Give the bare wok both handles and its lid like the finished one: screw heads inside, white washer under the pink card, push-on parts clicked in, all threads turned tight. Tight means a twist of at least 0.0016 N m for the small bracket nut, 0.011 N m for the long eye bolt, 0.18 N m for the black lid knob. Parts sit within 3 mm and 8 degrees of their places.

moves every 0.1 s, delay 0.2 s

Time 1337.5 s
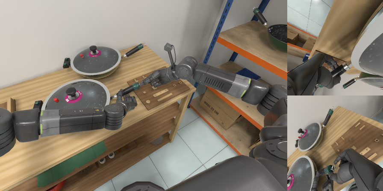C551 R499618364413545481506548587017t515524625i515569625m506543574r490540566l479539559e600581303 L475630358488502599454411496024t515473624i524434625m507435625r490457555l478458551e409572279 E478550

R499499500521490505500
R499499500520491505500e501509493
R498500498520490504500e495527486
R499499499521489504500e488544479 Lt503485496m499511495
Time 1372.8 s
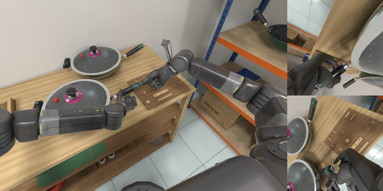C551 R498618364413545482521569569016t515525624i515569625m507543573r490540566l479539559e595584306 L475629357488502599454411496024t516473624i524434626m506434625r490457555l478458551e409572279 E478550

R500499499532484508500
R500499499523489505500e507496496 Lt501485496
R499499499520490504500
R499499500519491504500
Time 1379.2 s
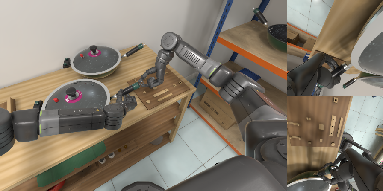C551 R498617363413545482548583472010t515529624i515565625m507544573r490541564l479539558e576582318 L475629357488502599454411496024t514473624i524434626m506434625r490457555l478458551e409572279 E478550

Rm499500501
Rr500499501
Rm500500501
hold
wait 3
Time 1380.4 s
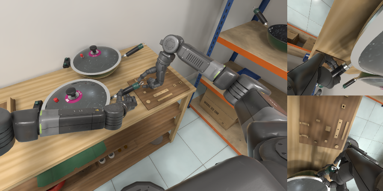C551 R498618364413545482544589509017t515525624i515569625m507544574r490540566l479539559e584583314 L475629357488502599454411497024t515473624i524434626m506434625r490457555l478458551e409572279 E478550

R499499499547476510500
R499499499547476511500
R499499499548476511500
R500499499543479510500
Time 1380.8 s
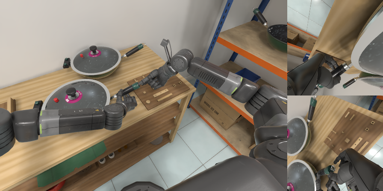C551 R498618364413545482522569569017t515525624i515569625m507544574r490540566l479539559e594585306 L475629357488502599454411496024t515473624i524434626m506434625r490457555l478458551e409572279 E478550

R500499499532484507500e512497490
R500499500523488505500
R499499500521489505500
R499500500520490505500
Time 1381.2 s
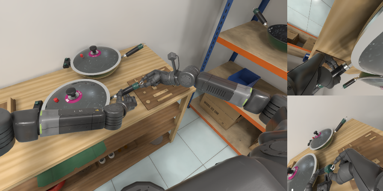C551 R498618364413545482492524597017t515525624i515569625m507544574r490540566l479539559e602586298 L475629357488502599454411496024t515473624i524434626m506434625r490457555l478458551e409572279 E478550

R499499499520490505500e494524487
R499498499522490504500e486542479
R499499498522489504500e477550475
R500499498522489505500e468550476
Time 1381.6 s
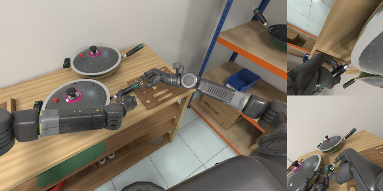C551 R498618364412545481477494597017t515525624i515569625m507544574r490540566l479539559e602589296 L475629357488502599454411496024t515473624i524434626m506434625r490457555l478458551e409572279 E478550

R500498499525487506500e457548479
R499499499533483507500e442546486
R499499499539480508500e441531500
R499499499544478509500
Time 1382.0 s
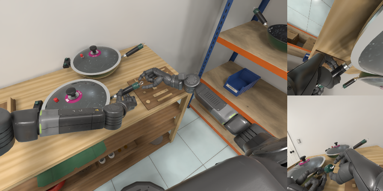C551 R498618364413545481462460583017t515525624i515569625m507544574r490540566l479539559e589609286 L475629357488502599454411496024t515473624i524434626m506434625r490457555l478458551e409572279 E478550

R499498499544478510500
R499498499529485507500
R500498498512494502500
hold
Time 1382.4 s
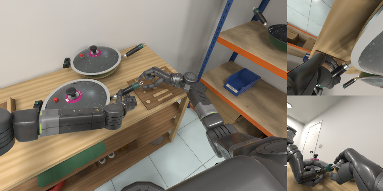C551 R498618364412544482452419534017t515525624i515569625m507544574r490540566l479539559e568616291 L475629357488502599454411497024t515473624i524434626m506434625r490457555l478458551e409572279 E478550

hold
R499498499
hold
hold
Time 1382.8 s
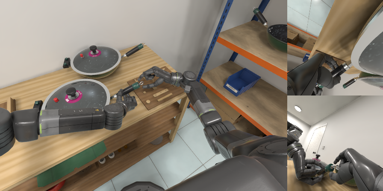C551 R498618364412545482452417528017t515525624i515569625m507544574r490540566l479539559e566615294 L475629357488502599454411496024t515473624i524434626m506434625r490457555l478458551e409572279 E478550

Rt500505500i500497500
hold
Ri500497500
Rt500504500i500497500
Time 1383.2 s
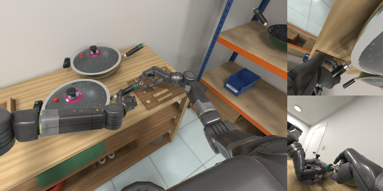C551 R498617364413545482452417528014t515527624i515568625m507544574r490540566l479539559e566615294 L475629357488502599454411496024t515473624i524434626m506434625r490457555l478458551e409572279 E478550

Ri500497500
Rt500504500i500497500
Rt500504500i500497500
R500499499497501499500t500504500i500497500
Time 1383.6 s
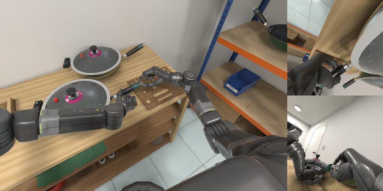C551 R498617364413545482452417529007t515532624i515564625m507544574r490540566l479539559e566615294 L475629357488502599454411496024t515473624i524434626m506434625r490457555l478458551e409572279 E478550

R500499499481509496500t500504500i500496500
R499500498464519492500t500504500i500496500
R500499497457523490500t500504500i501496500e543499474
R500497498458522491500t500504500i501496500e560477491
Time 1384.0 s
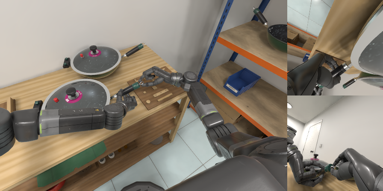C551 R498618364413545481452426547000t515537624i516560625m507544574r490540566l479539559e568616292 L475629357488502599454411497024t515473624i524434626m506434625r490457555l478458551e409572279 E478550

R499498498464519493500t500504500i500501500e562460508
R499500499472515494500t500503499i500497499 Lt500486496m500511495
R499499499476513494500t501507498i501493498m500500497r500501498l500500499
R499499498477512495500r500500497l501500497
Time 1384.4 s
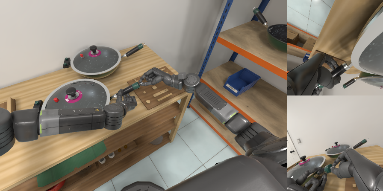C551 R498618364413545481466470589000t515541624i516558625m506544575r490540566l479539559e590609287 L475629358488502599454411496024t515473624i524434626m506435625r490457555l478458551e409572280 E478550

R500499498478512495500m500500497
R500498498478512495500t500503499i500498500m500500497r500500497l501500497e512467517
R499498498477512495500t500502499i500499500m500500497r500500497
R499499499477512495500m500500497l500501499
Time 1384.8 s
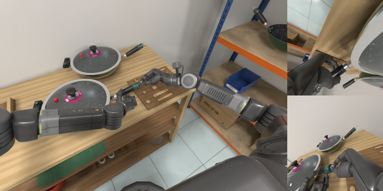C551 R498618364413545482481503598000t515543624i517554624m507544571r491540563l479539556e601593294 L475629357488502599454411497024t514473624i524434626m507435625r490457555l478458551e409572279 E478550

R499499499473514494500t500503499r499501499
R499499499464519492500
R499498499456523490500e481495521
R499499498504498501500t501504499
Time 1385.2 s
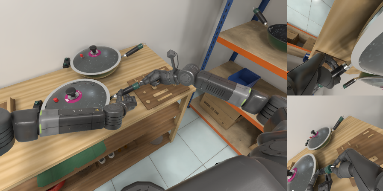C551 R498618364413545482501540592000t515543624i517554625m507544568r490541561l479540555e601587298 L475629357488502599454411497024t514473624i524434626m507434625r490457555l478458551e409572279 E478550

R499499498
hold
Ri500498500l500500499 L500498498
Rr500501499
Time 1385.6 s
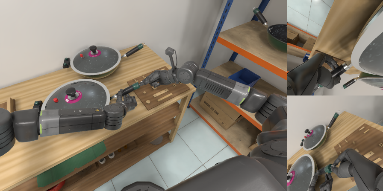C551 R498618363413545482504544590000t515544624i517554625m507544568r490541561l479540555e600587299 L475629357488502599454411496024t514473624i524434626m507434625r490457555l478458551e409572279 E478550

Rt501502499 Lt502486497
R499499499t500502499
R499499499499501499500t500503499i500497499
R499499499486507497500
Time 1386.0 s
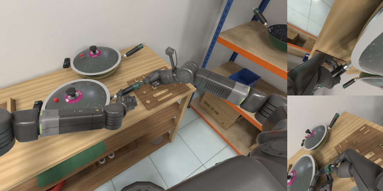C551 R498618364412545482504544590000t515544624i517553625m507544568r490542560l478540554e600587299 L475629357488502599454411496024t515473624i524434626m507434625r490457555l478458551e409572279 E478550

R499499499469516493500t500504499m500500499r500500499
R499498499459521491500t501505499i501497499
R499498499457522490500t501506498i501496498m500500499l500500499
R499499499456522490500t501507498i501495498m500500498r500501498l500501499
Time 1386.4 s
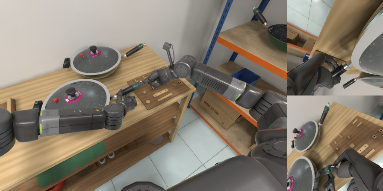C551 R498618364412545482519567572000t515543624i517553625m507544567r490542560l478540554e597587302 L475629357488502599454411497024t515473624i524434626m507434625r490457555l478458551e409572279 E478550

R499498498455522490500t501508497i501495498l500501498
R499498498456522490500m500501498r500501498
R499498498457521490500m500501498r500501498
R499498498470515493500t501507498l500501499
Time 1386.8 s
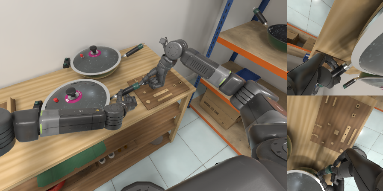C551 R498618364412544482545589501000t515544624i517552624m507544565r490542558l478541552e581585314 L475629357488502599454411497024t515473624i524434626m507434625r490457555l478458551e409572279 E478550

hold
R499499498498501499500m500500499
hold
Rt501504498i500498499
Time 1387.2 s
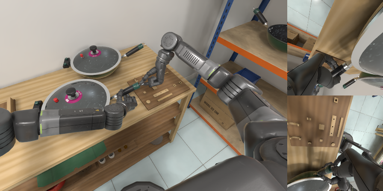C551 R498617364412545482548583471000t514544624i517552624m507545564r490543556l478542551e575584317 L475629357488502599454411497024t515473624i524434626m507434625r490457555l478458551e409572279 E478550

Rt501500499i499500500m500500502r500499502l500499501
Rt501498500i499502501m500501504r500500504l501497503
Rt500496501i499504501m500500505r500498505l500499503
Rt500493501i499507501r500500504l501498503
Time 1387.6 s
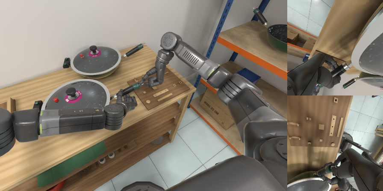C551 R498618364413545482549583471000t514543624i517553625m507545564r490543557l478541552e575584318 L475629357488502599454411497024t515473624i524434626m507434625r490457555l478458551e409572279 E478550

Rt500492500i499508500m500500502r500500502l501499503
Rt501488500i499511500m500498504r500500502l501499503
Rt500488500i499511500r500500502
Rt500492500i499507500m500499504l500500502
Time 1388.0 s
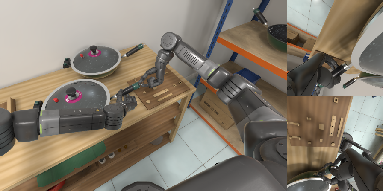C551 R498618364413545482549583471003t514535624i516560625m507545569r490542562l479539556e575584318 L475629357488502599454411496024t515473624i524434626m507434625r490457555l478458551e409572279 E478550

R500499498501500500500t500496500i500503500r500500502l500500502
R500499499515493503500m499500502r500499501
R500499499534483507500r500499501e529501487
R500499498545477510500
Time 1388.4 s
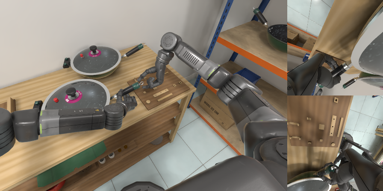C551 R498618364413545482548583474016t515525624i515569625m507544573r490542565l479539559e575584318 L475629357488502599454411496024t515473624i524434626m507434625r490457555l478458551e409572279 E478550

R500499498547475511500r500499501
R500498499547475511500
R500498499548476510500
R499499499548476510500
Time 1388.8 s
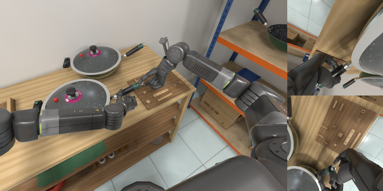C551 R498618364413545481534584543017t515525624i515569625m506543574r490541566l478539559e588585310 L475629357488502599454411496024t515473624i524434626m507435625r490457555l478458551e409572279 E478550

R499499499547476511500e524502477 L499499499
R500499499539481509500
R500499499529486507500e511496491
R499499499522489506500
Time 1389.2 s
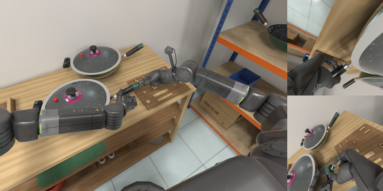C551 R498618364413545481500538593017t515525624i515569625m506543574r490540566l479539559e599587300 L475629357488502599454411496024t515473624i524434626m507435625r490457555l478458551e409572279 E478550

R500499500521490505500
R500500500521489504500e496518490
R499498500521489504500e488535483
R499499498522489505500e479546477
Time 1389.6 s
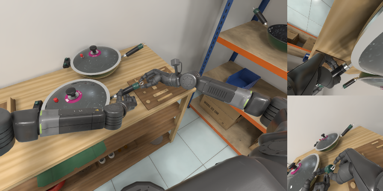C551 R498618364413545482482505598017t515525624i515569625m506543574r490540566l479539559e602587297 L475629357488502599454411497024t515473624i524434626m507435625r490457555l478458551e409572279 E478550

R499499498522489505500e471548476
R499499499524488505500e463547478
R499499499529485506500e448546483
R500499499536482508500e440537494
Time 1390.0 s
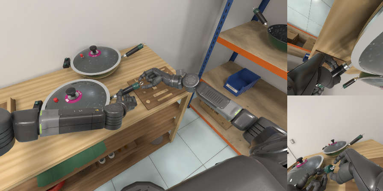C551 R498618364413545482466469589017t515525624i515569625m506543574r490540566l479539559e590608287 L475629357488502599454411496024t515473624i524434626m507435625r490457555l478458551e409572279 E478550

R500499499542479509500
R499498499546477510500
R499497499537481508500
R499498498519490504500
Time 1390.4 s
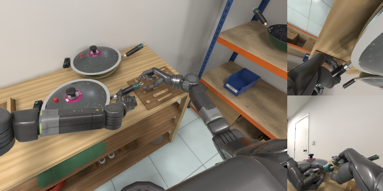C551 R498618364412545482452425546017t515525624i515569625m506543574r490540566l479539559e569617290 L475629357488502599454411497024t515473624i524434626m507435625r490457555l478458551e409572279 E478550

hold
hold
hold
hold
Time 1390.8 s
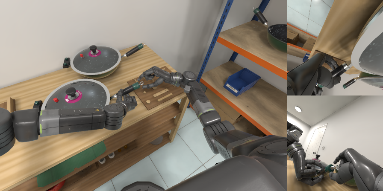C551 R498618364412544482452417528017t515525624i515569625m506543574r490540566l479539559e566615294 L475629357488502599454411496024t515473624i524434626m507435625r490457555l478458551e409572279 E478550

Rt500504500i499497500
Rt501505500i500495500
R500499499500500499500t500505500i500495500
Rt500505500i500495500
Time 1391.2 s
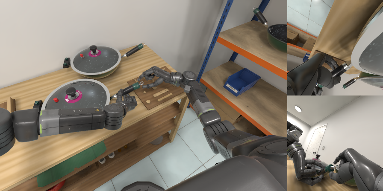C551 R498618364412545482452417528014t515527624i515568625m506543574r490540566l479539559e566615294 L475629357488502599454411496024t515473624i524434625m507435625r490457555l478458551e409572279 E478550

Rt500504500i500495500
R499498499t500504500i500495500
Rt500504500i501494500
R499498499497502499500t500504500i501494500 Lt502485496m499511496
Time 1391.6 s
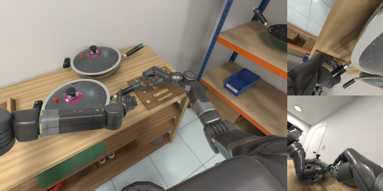C551 R498618364413545482451417528004t515533624i515561626m506543574r490540566l479539559e566615294 L475629357488502599454411496024t515473624i524434625m507435625r490457555l478458551e409572279 E478550

R500499498481510496500t500505500i501494500
R500500498464519492500t500505500i501494500
R500499498457523491500t500505500i500496500e542500474
R499497498459522491500t500502500e559478491
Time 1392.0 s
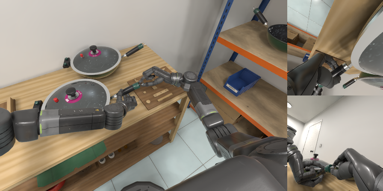C551 R498618364413546482451426547000t515538625i516555626m506543574r490540566l479539559e568616291 L475629357488502599454411497024t515473624i524434626m507434625r490457555l478458551e409572279 E478550

R499498498465519493500t500504498i501494498m500500499r500500499e561461507
R499500498472515494500t501508497i502492497m501500497r500500497l501500497e551452517
R499500499476513495500t501509496i501494497
R499499499478512495500t502513496i501493497m500500497r500500497e528449525
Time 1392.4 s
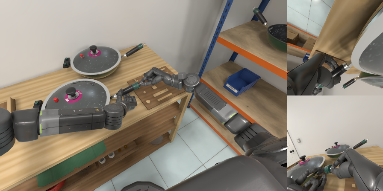C551 R498617364413545482466470589000t515540624i517549625m506543574r490540565l479539559e589609287 L475629358488502599454411496024t515473624i524434626m507435625r490457555l478458551e409572280 E478550

R499498498479511496500t501512497m500500497r500500497l501501497e521448526
R500499497480510496500t502510498i501496499m500500497
R500499498480510496500i500497499m500500497r500500497l500500498e504481510
R500499498480511495500t503509498m500500497l500501498
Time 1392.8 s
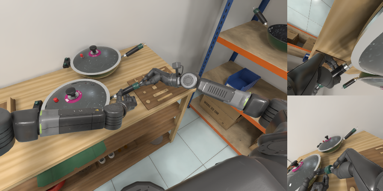C551 R498617364413545482480501598000t514540625i518548624m506543569r490540561l479539555e602588296 L475629357488502599454411496024t515473624i524434626m507435625r490457555l478458551e409572279 E478550

R499499499480511495500t503507498i500497499m500501498r499501498l500501499
R499499499475513495500r499502500l500501500
R499499498465518493500m500500501r500501501l500500501
R499499498457523490500
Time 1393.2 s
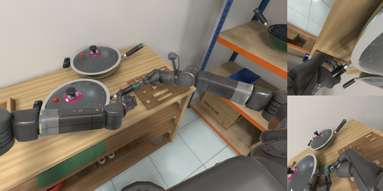C551 R498618364413545482496530595000t515541625i517550625m506544566r490541559l479541553e603583300 L475629357488502599454411496024t515473624i524434626m507435625r490457555l478458551e409572279 E478550

R499498499453524489500t503508497i501495498
R499498499453524490500i501494498
R499498498453524490500t502509497i501494498m500500499r500500499
R499498498452525489500t503511497i501494498m500501498r499501498l500501499e464493525
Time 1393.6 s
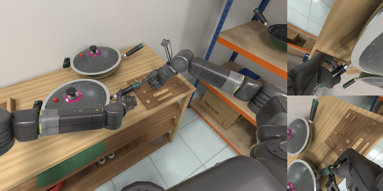C551 R498617364412545482532582548000t515541625i517549625m506544567r490541560l479540554e592582309 L475629357488502599454411496024t515473624i524434626m506435625r490457555l478458551e409572279 E478550

R499498498452524489500i501493497l500501498
R498498498461519491500i501491496m500501498r500501498
R498499498479510495500t501510496m500500498r500501498
R499498498494503499500t501510497m500500498l500500499
